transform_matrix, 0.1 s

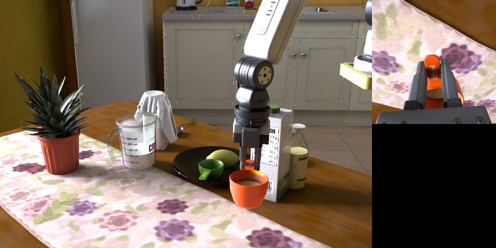R 480 238 883, 0 0 -100, -97 23 0, 16. Camera 650 1043 1265, -5 -94 -34, -100 6 -1
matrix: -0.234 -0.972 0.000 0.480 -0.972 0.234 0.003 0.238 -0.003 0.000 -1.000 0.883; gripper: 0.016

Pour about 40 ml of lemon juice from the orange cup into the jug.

matrix: -0.236 -0.972 0.001 0.514 -0.972 0.236 0.004 0.219 -0.004 0.000 -1.000 0.897; gripper: 0.000
